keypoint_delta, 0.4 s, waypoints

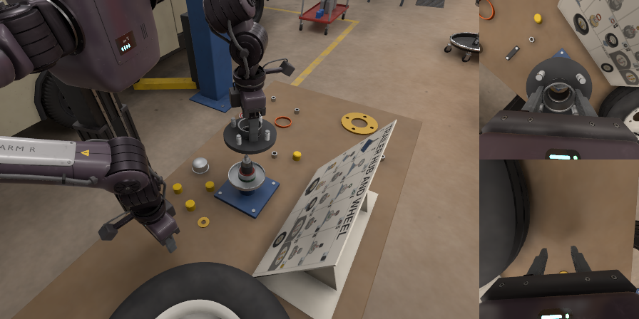R -204 592 320, 0 100 1, -74 0 68, 46. L 11 419 528, 0 100 0, 20 0 -98, 60. Base. Camera 664, -3 71 71, 100 4 0

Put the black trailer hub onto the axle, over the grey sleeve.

R500500501502499501500499500 L491519493497500510501501488 B499500500
